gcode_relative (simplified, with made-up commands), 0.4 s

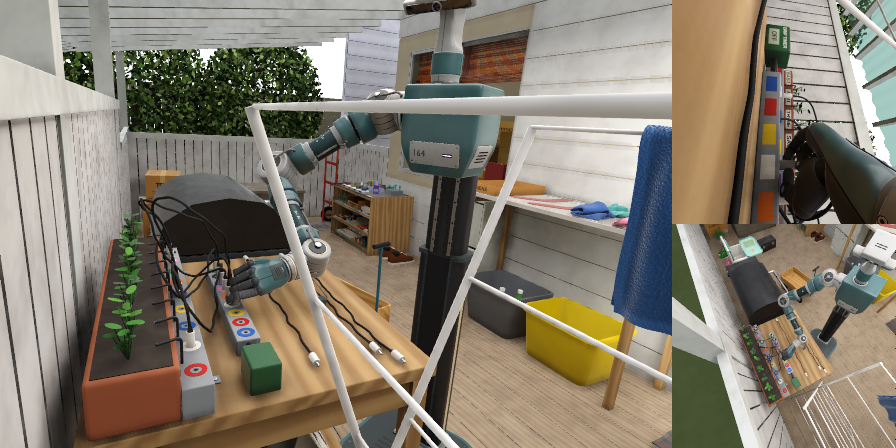R 573 -181 39, 64 -62 -45, 77 54 35, 0, tips 10 38 105, 18 59 107, 7 45 64, -10 43 57, -22 41 51. Base. Camera 1053 484 421, -76 -61 -25, -64 77 6

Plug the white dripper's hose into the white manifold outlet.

G91 G1 X-5.0 Y7.1 Z5.2 A-7.6 B6.8 C4.0 S13.1
M100 (thumb) 1.1 -25.4 11.8
M100 (index) -4.6 22.4 10.2
M100 (middle) 0.0 -0.6 3.8
M100 (ring) 0.2 -1.1 7.1
M100 (little) 0.5 -1.1 5.5
